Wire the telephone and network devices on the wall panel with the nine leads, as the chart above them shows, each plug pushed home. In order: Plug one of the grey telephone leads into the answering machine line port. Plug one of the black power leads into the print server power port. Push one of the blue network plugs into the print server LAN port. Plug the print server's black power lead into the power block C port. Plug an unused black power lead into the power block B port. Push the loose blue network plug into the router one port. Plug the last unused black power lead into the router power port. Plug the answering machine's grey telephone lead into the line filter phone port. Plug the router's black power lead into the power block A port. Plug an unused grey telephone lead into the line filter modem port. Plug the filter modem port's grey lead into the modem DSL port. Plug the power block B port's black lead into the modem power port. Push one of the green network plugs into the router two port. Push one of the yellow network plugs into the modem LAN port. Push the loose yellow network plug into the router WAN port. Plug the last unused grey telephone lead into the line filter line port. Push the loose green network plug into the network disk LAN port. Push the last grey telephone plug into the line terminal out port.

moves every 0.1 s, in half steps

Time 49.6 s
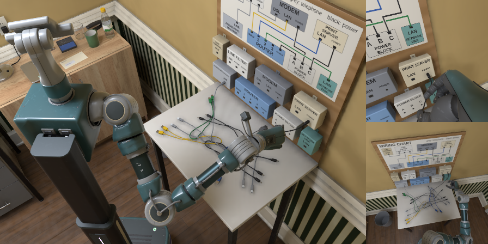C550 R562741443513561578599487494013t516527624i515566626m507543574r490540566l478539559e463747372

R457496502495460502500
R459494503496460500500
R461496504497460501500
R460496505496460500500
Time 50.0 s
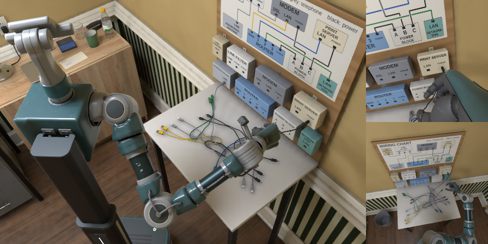C550 R552740443487564576596488526013t516527624i515566626m507543574r490540566l478539559e464742369

R461498504496460500500
R463498504496460500500
R463502504496460500500
R462502506494460499500
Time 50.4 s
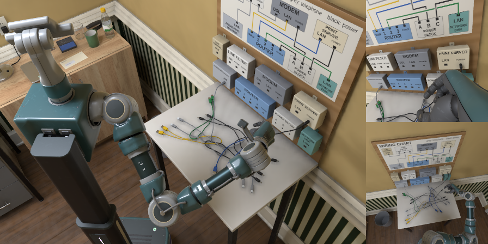C550 R544740443466566567584489553013t516527624i515566626m507543574r490540566l478539559e468740369

R462506506494460499500e528498515
R462508506494460499500e530508525
R463510507496460498500
R471508506496468498500
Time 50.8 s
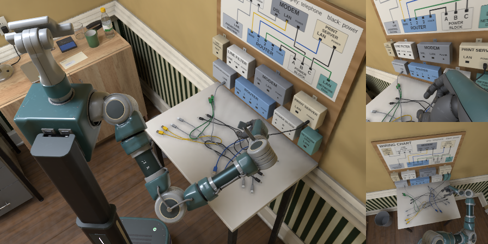C550 R536742443451568555568491572013t516527624i515566626m507543574r490540566l478539559e473740373

R483504503
R493500501498496499500
hold
hold
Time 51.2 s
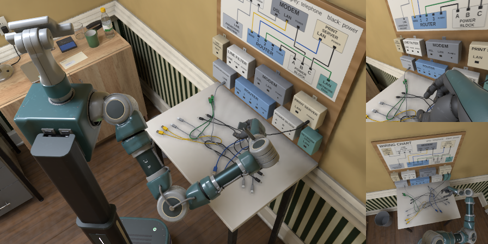C550 R533742443446569548560491579013t516527624i515566626m507543574r490540566l478539559e474740373

hold
R498500504
R497500505
R497500505
R497500505
hold
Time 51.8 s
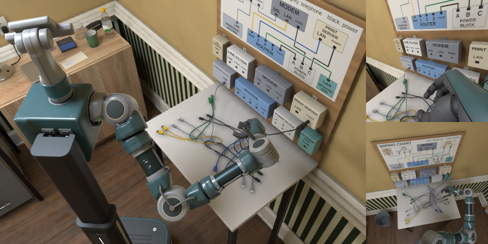C550 R533743444446569548560491579013t516527624i515566626m507543574r490540566l478539559e474740373

hold
R485506504498484499500
R473514505496468498500
R468520507496460498500
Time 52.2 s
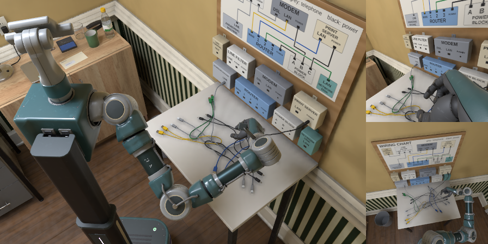C550 R530745443440570539548492587013t516527624i515566626m507543574r490540566l478539559e476739374

R468524507495460496500
R470526508495460496500
R472530507497460496500
R477532507497460496500
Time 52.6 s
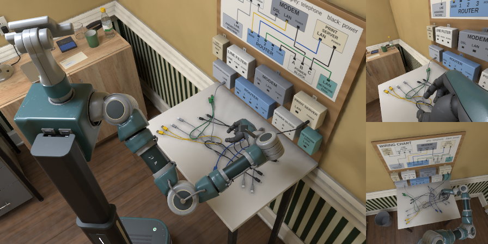C550 R525750444434572522524493597013t516527624i515566626m507543574r490540566l478539559e481738376

R481536507497462496500
R483536508496462494500
R484538506498460495500
R486540507498460495500e536482522
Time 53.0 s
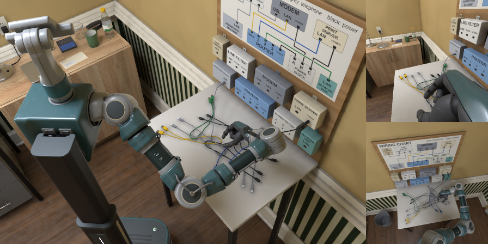C550 R521759444434575499492494600013t516527624i515566626m507543574r490540566l478539559e486737381

R489542508498462495500e542466515
R493542506498462495500e542468520
R496544505498462495500e539480530
R497544507501460494500e541474530
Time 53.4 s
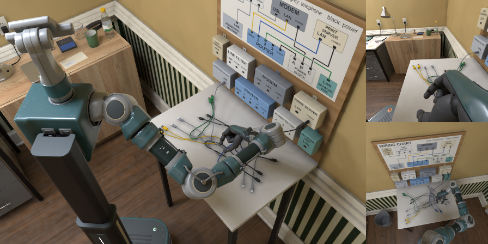C550 R520768444439577480465496594013t516527624i515566626m507543574r490540566l478539559e494732385

R495546506501460494500e541470530
R494548504499462493500e537480535
R494548504501462494500e536480537
R496550505501460494500e537476539
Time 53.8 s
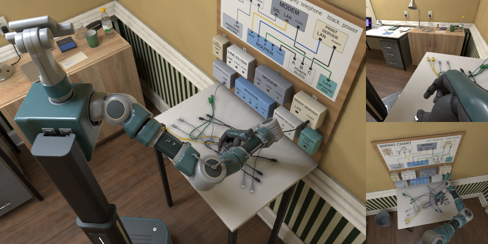C550 R520777444448579466443497582013t516527624i515566626m507543574r490540566l478539559e501727391

R494554504501460494500e532484544
R494560504503462495500e527492546
R493562501503464495500e526486543
R491562496503466495500e522492542
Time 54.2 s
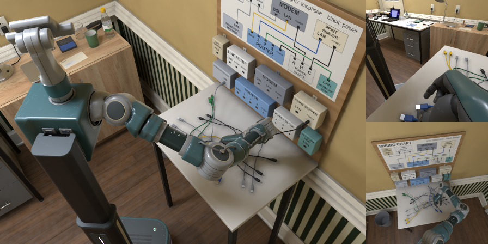C550 R520792444464581453420499560013t516527624i515566626m507543574r490540566l478539559e507724399

R489558490503470495500
R486550487502480496500
R487540485501490498500
R490522489
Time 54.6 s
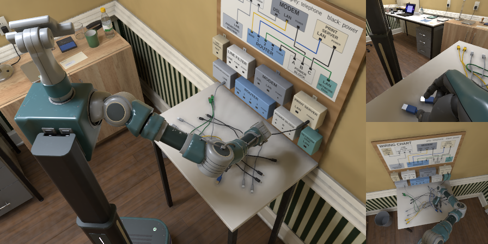C550 R518802441472582450413500549013t516527624i515566626m507543574r490540566l478539559e508726403

hold
hold
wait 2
R496500498
R495498496
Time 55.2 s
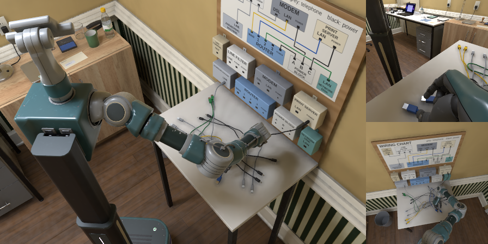C550 R518802440472582450413500549013t516527624i515566626m507543574r490540566l478539559e507726403

hold
hold
hold
R493502486
R489508473
